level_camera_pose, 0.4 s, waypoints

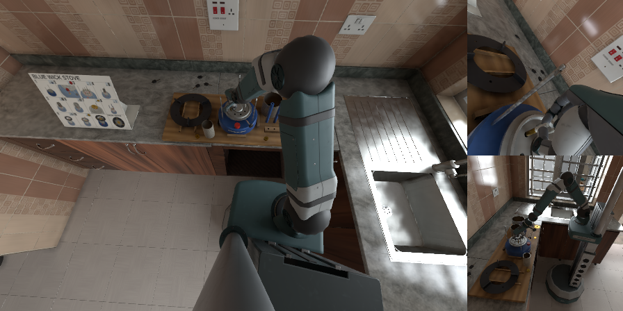R -12 665 571, 3 100 8, -40 -6 91, 0, tips 17 35 106, 19 54 107, 7 43 69. Base. Head 12 67. Camera 831, 0 92 39, 100 0 0
R497666393503600508460494591000t500500500i500500500m500500500 B500500500 E500500

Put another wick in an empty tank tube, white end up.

R497672393503600508461494592000t500502499i500499500
